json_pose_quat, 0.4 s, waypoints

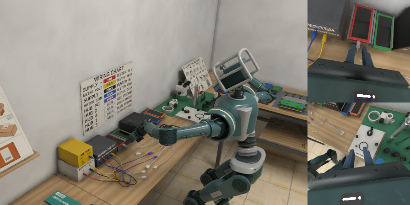R 292 -390 259, 54 39 -74, 59 -81 -1, 26. L 562 327 71, 66 -1 -75, -2 -100 0, 21. Base. Camera -372 1606 1087, 46 -78 -43, -85 -53 4
{"right": {"position": [0.292, -0.390, 0.259], "rotation": [0.113, -0.889, -0.287, -0.339], "gripper": 0.026}, "left": {"position": [0.562, 0.327, 0.071], "rotation": [0.002, 0.935, -0.008, 0.354], "gripper": 0.021}, "base": [0.000, 0.000, 0.000]}

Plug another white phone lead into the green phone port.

{"left": {"position": [0.548, 0.327, 0.084], "rotation": [0.002, 0.936, -0.008, 0.353]}}
